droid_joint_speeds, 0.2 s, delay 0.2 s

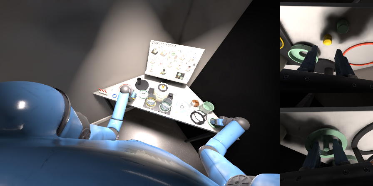R joints 39 20 74 14 -83 -50, 520 -508 824, 31 5 -95, -17 99 0, 32. L joints 6 2 104 7 -83 -16, 531 236 861, 40 -7 -91, 18 98 0, 44. Torso joints 712. Base. Camera 97 23 1625, 53 18 -83, 32 -95 0

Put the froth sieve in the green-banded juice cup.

[0.00, 0.01, -0.02, 0.00, 0.01, 0.00, 1.00, 0.00, 0.00, 0.00, 0.00, 0.00, 0.00, 0.54, 0.000, 0.000, 0.000, 0.00]
